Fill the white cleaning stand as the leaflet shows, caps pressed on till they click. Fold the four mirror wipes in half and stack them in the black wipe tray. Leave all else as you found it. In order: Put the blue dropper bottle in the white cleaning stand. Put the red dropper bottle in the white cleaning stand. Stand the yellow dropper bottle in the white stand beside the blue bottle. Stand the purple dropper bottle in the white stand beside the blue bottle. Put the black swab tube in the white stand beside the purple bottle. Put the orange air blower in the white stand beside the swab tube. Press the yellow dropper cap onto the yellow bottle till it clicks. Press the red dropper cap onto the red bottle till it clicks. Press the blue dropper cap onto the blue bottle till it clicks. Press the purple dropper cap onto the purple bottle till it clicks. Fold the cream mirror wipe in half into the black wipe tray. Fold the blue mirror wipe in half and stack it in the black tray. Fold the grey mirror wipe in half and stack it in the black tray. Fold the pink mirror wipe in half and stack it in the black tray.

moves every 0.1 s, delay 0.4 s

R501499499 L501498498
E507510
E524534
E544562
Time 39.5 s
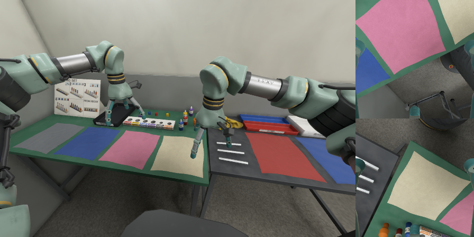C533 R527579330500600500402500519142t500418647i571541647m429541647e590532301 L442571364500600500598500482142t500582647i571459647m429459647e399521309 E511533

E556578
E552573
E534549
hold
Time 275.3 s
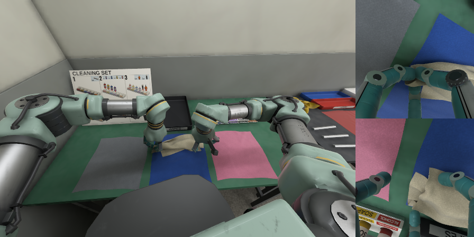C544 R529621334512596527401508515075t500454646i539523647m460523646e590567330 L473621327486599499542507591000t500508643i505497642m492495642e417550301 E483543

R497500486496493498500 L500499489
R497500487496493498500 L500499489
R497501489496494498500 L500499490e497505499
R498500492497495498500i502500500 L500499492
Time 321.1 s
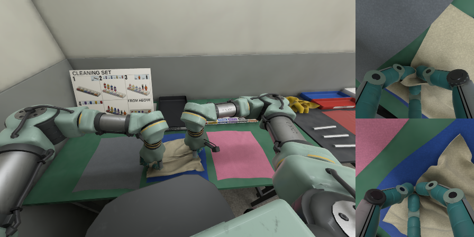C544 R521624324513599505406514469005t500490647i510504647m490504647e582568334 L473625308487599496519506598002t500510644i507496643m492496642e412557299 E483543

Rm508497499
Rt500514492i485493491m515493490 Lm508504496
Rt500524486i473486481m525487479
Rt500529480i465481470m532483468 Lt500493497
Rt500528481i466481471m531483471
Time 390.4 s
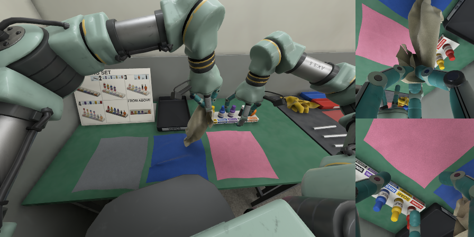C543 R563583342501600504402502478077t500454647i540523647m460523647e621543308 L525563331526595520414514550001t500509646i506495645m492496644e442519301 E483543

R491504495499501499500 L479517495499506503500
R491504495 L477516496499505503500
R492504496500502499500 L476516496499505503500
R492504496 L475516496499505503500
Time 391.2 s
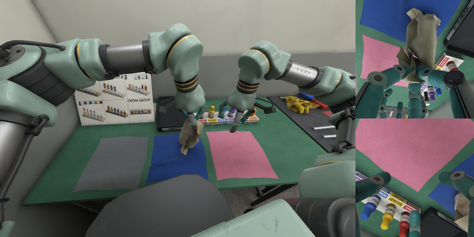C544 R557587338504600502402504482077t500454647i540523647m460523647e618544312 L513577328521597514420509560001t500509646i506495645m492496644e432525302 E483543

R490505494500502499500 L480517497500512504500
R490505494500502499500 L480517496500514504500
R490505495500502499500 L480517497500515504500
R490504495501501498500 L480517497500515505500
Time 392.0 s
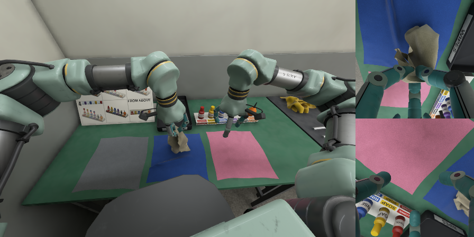C543 R551592335506600500401506486077t500454647i540523647m460523647e613546317 L498590326516598508437504578001t500509646i506495645m492495644e421532301 E483543

R489504495 L481517497500515505500
R489505495500501499500 L481516497500515504500
R489505495500501499500e489498508 L480515497500515504500
R489505495501501498500e489500509 L480514498500516504500
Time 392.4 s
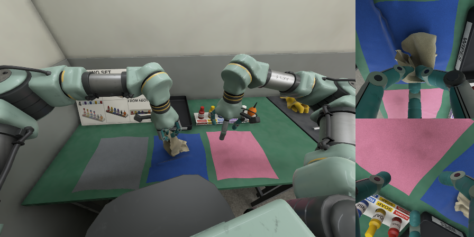C544 R548594334508600501401508488077t500454647i540523647m460523647e610547319 L491596326512599506452500588001t500509646i506495645m492495644e417534300 E483543

R489504495501501498500e489501509 L480514498500517504500
R490505495e490504508 L480514499499518503500
R490505495500501499500 L480514499499518503500
R490505495500501499500 L480514500499518503500
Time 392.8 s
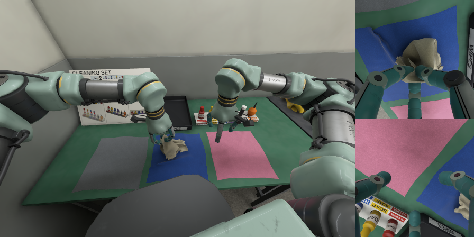C544 R544596332510600501401510489077t500454647i540523647m460523647e607547322 L484602325507600504469498595001t500509646i506495645m492495644e414535299 E483543

R489504495500502499500 L481512500500518503500
R489505496 L480512500500518503500
R489505496500501499500 L481512500499518503500
R490505496 L482511500499517503500
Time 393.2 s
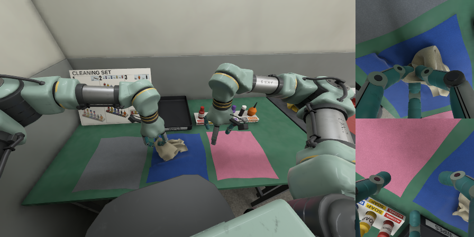C544 R539599330512599501401512490077t500454647i540523647m460523647e601549324 L476609324504600502490498600001t500509646i506495645m492495644e409537296 E483543

R491504496500501499500 L485509500499514503500
R493502497 L488506499500511502500
R495501498 L492503499500508501500
R497500498 L495501499
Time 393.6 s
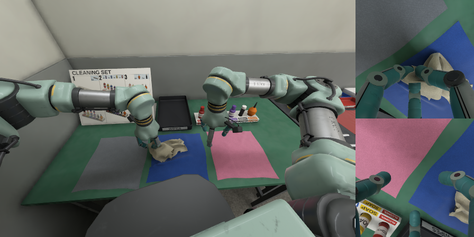C542 R534598331513599501401513493077t500454647i540523647m460523647e596547328 L468611327501600501514499599001t500509646i506495645m492495644e405535298 E483543

hold
hold
hold
hold
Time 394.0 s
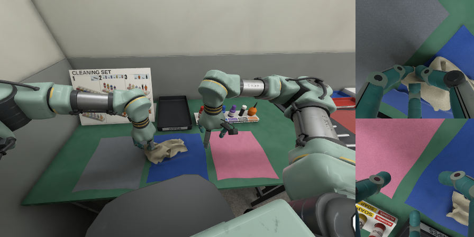C542 R532600330513599501401513494077t500454647i540523647m460523647e594548329 L464613327498600500527500596001t500509646i506495645m492495644e403535298 E483543

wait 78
R497499500
R493500501
R489501502501500501500
R485501503500500502500
R482502504500500502500
R480502505500500503500
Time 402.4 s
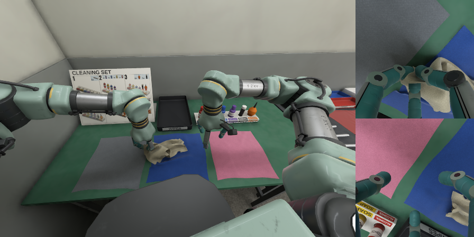C542 R532600330513599501401513494077t500454647i540523647m460523647e593548330 L463613327498600500527501596001t500509646i506495645m492495644e403535298 E483543

R479503506
R479503506500500503500
R479503506500500503500
R480502505500500503500
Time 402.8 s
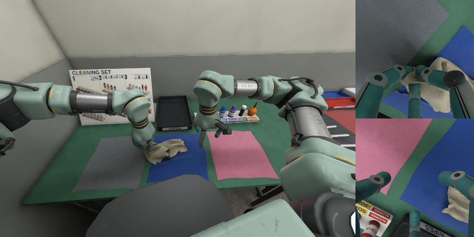C542 R527601332511599501401512494077t500454647i540523647m460523647e589549332 L463613327498600500527501596001t500509646i506495645m492495644e403535298 E483543

R481502504500500503500
R484502503
R488501503500500502500
R491500502
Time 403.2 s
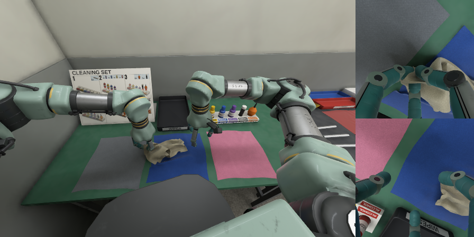C542 R519602334508600501401508494077t500454647i540523647m460523647e583551335 L463613327498600500527501596001t500509646i506495645m492495644e403535298 E483543

hold
hold
R499499499
hold
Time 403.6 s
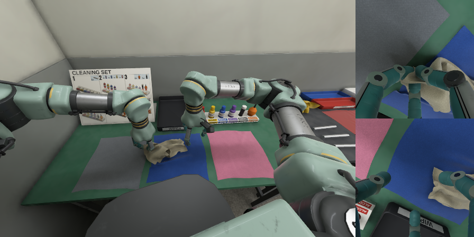C542 R514603336505600500400505494077t500454647i540523647m460523647e580553336 L464613327498600500527501596001t500509646i506495645m492495644e403535298 E483543

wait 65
R499499499501497501500
R499500499501494501500
R499501500501490502500
R499502500501487503500
R499503500501483504500
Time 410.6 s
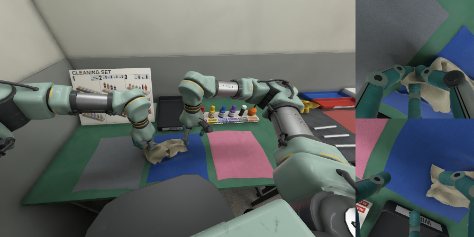C542 R513603336505600500400505494077t500454647i540523647m460523647e580553336 L464613327498600500527501596001t500509646i506495645m492495644e403535298 E483543

R499503500501481504500
R498504500501480505500
R498504501501480505500
R498503501501480505500
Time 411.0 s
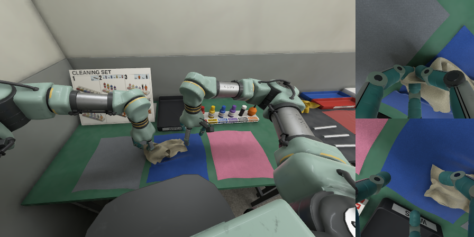C542 R513604337502600502402502481077t500454647i540523647m460523647e581553335 L464613327498600500527501596001t500509646i506495645m492495644e403535298 E483543

R498503501502480505500
R498503500502481504500
R499504501502481504500
R499504501501480504500
